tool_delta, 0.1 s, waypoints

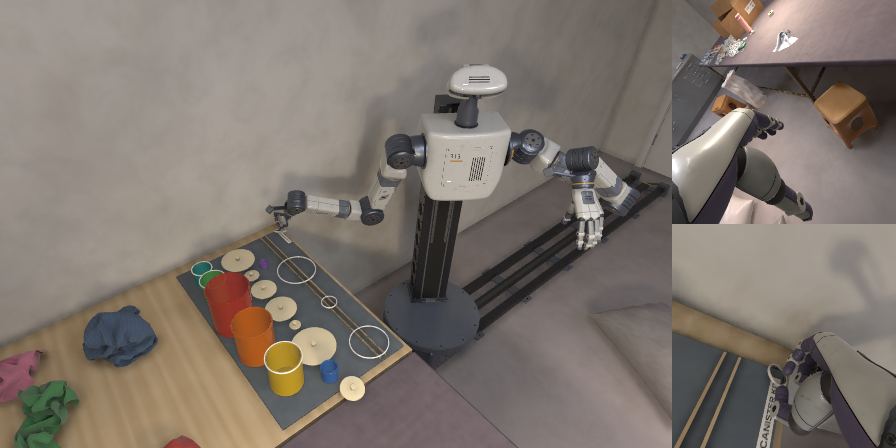R -256 1220 1513, -13 99 -6, -46 0 89, 6, tips 17 32 106, 18 63 108, 6 43 74, -10 40 66, -21 39 59. L 699 911 1090, 0 100 0, -4 0 100, 96, tips 15 12 123, 21 -106 124, 4 -106 125, -13 -107 122, -28 -104 102. Base. Camera 1253, -1 62 78, 100 2 0

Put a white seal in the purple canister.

R495502510500499500501t500500500i500500500m500501500r500500500l500500500 L501500500 B500500500
